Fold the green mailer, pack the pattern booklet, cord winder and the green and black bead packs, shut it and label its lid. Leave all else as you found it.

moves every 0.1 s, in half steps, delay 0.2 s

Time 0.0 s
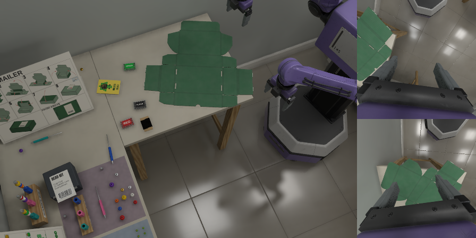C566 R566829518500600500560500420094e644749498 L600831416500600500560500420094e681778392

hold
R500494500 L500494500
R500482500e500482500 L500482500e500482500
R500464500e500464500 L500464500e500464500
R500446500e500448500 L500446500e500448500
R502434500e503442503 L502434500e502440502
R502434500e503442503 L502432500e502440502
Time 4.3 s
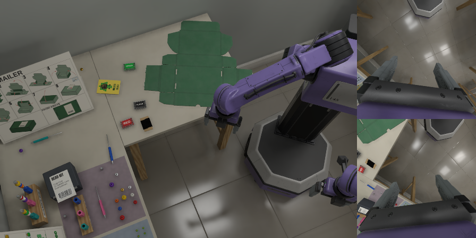C566 R537805375500600500595500468094e611726401 L622808310500600499595500468094e700755332

R497502503 B552497436
L497500503 B558496430
B563496426
B567495422
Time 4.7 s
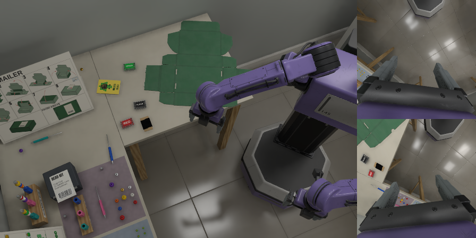C566 R522806380500600500588500452094e598726392 L594808301500600500588500452094e673755309

L496502499 B569495418
B571494417
B571494417
B571494418
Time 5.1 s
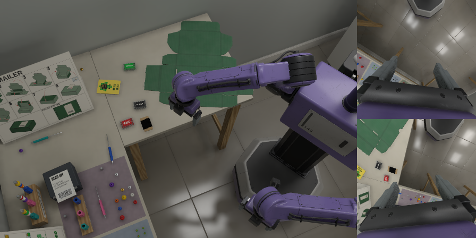C566 R502806390500600500575500433094e579726384 L554809296500600500575500433094e632756286

B569494421
B567495424
B563495430
B558496434
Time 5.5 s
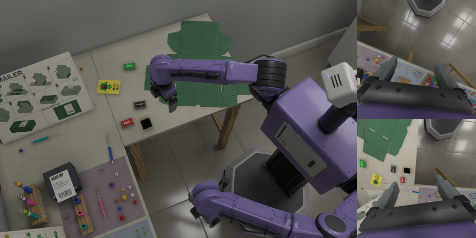C566 R484806406500600500556500417094e558726381 L512809303500600500556500417094e585756273

B553496440
L504498501 B547497448
B540497456
R502498498 B532498465
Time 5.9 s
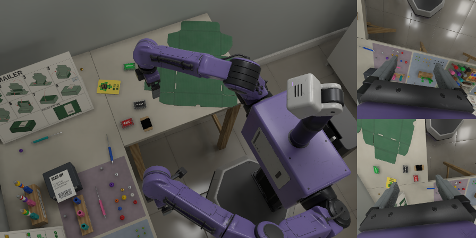C566 R473806421500600500539500408094e541726383 L480809314500600500539500408094e548755271

B524498474
L506496499 B516499484
R504496499 L507496497 B507499493
B501499495
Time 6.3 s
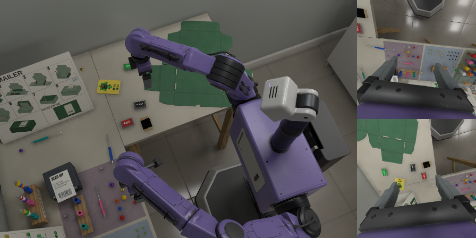C566 R468806430500600500529500404094e533726384 L464809323500600500529500404094e531756272

B500499489
B501499481
R498502502 B502499474
R497504503 L495502503 B503499468
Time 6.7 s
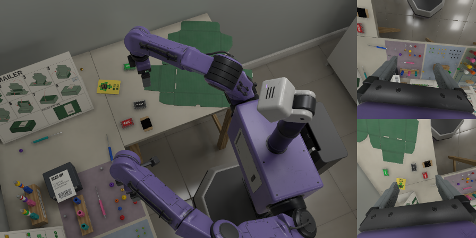C566 R469805431500600500527500404094e534726385 L464808324500600500527500404094e529755273

B504499462
B505499457
L502500502 B505499451
B505499445
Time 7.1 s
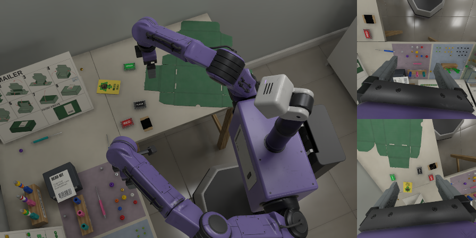C566 R476806443500600500518500402094e536726391 L459808337500600500517500402094e519755280

B506499439
R502500502 B506498434
B506498431
L502498500 B507498427
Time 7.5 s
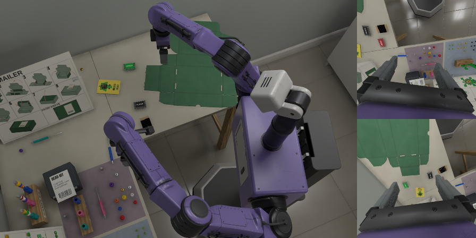C566 R491806461500600500500500400094e542726400 L457809360500600500500500400094e505756294

B508498424
B508498421
B507498419
B507498417
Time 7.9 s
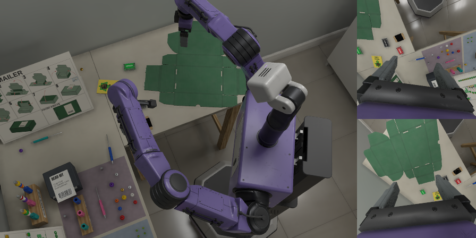C566 R515806480500600500478500402094e551726409 L459808389500600500478500402094e491755315

B508498416
B508498416
R502500500 B507498417
B507498417
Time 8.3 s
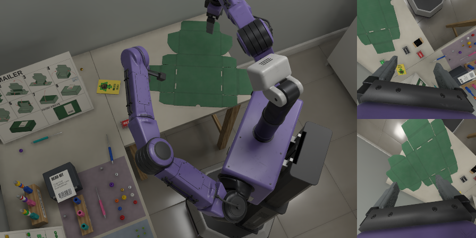C566 R546806495500600500454500411094e563726417 L469808421500600500454500411094e481755341

B507498418
B507498421
R500500500 B506497424
L500500500 B506497427
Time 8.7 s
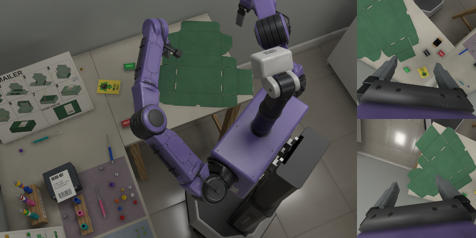C566 R580806501500600500434500425094e576726421 L486808448500600500434500425094e478755367

B506497430
B505497435
B504497440
L498500498 B504497445
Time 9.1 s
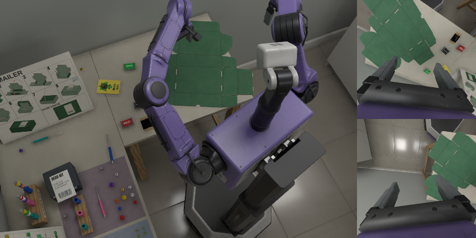C566 R609806499500600500419500441094e588726422 L506808468500600500419500441094e481755390

R498498498 B503497450
B502497457
B502497462
R498498500 B502497468
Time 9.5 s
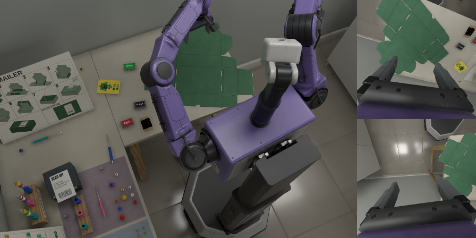C566 R629806494500600500411500454094e596726421 L523809479500600500411500454094e486756405

L498498500 B501497477
R498500502 B500497484
R496500501 L494498499 B500497491
R496498499 L497500497
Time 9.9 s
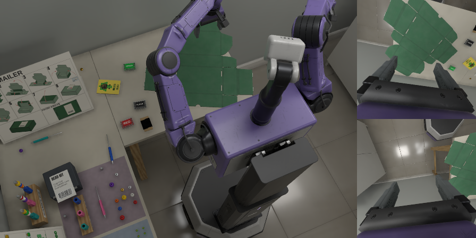C566 R640806490500600500408500462094e600726420 L532808484500600500408500462094e489755412

hold
hold
hold
B500500500
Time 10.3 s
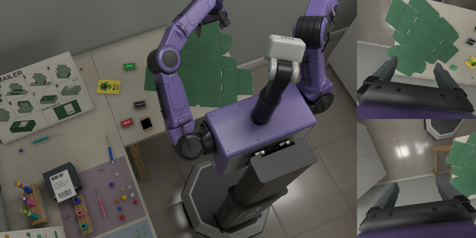C566 R640806490500600500407500463094e601726420 L533808484500600500407500463094e489755412

L500500500
L497504503502498500500
L494512509505496503500
L492520517511494505500
L490528526517490508500
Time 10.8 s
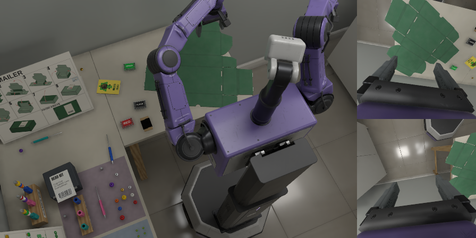C566 R640806490500600500407500463094e601726420 L533809484499600501408500462094e489756413

L488536534523488507500
L489542541529486508500e480524506
L492546547536484506500e476526505
L499548551542484503500e474528505
